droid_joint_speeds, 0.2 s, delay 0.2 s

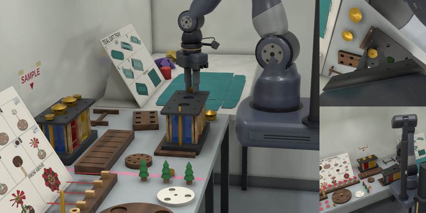R joints 14 19 121 0 40 116, 335 -67 147, 0 0 -100, -77 64 0, 27. Torso joints 536. Base. Camera 36 1616 620, 23 -93 -30, -97 -23 -3

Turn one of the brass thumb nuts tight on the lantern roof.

[0.00, 0.00, 0.00, 0.01, -0.01, 1.55, 0.81, 0.000, 0.000, 0.000, 0.00]
